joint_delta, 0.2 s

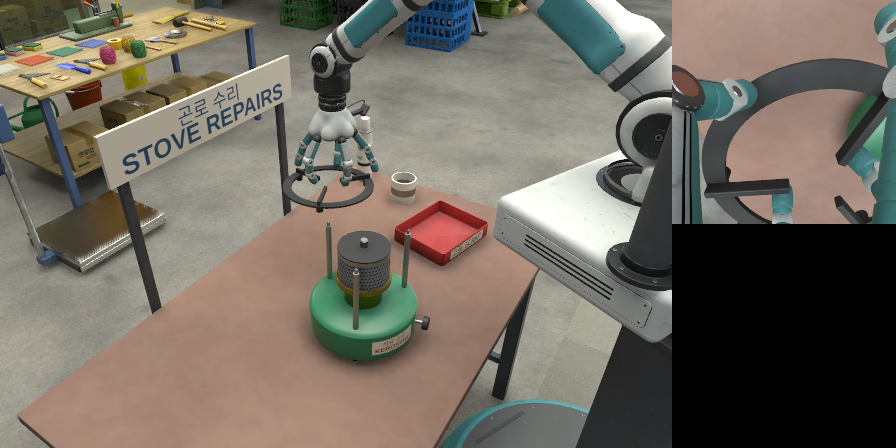R joints -21 46 84 2 51 -117, 628 229 875, -3 2 -100, -73 68 3, 88, tips 0 -43 145, 89 -29 145, 34 45 147, -35 45 146, -89 -29 145. Torso joints 678. Base. Camera -316 791 1476, 71 -42 -56, -52 -85 -2

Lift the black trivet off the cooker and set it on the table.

R510570455506473486485t500524491i500500500m483481495r515481495l500500500
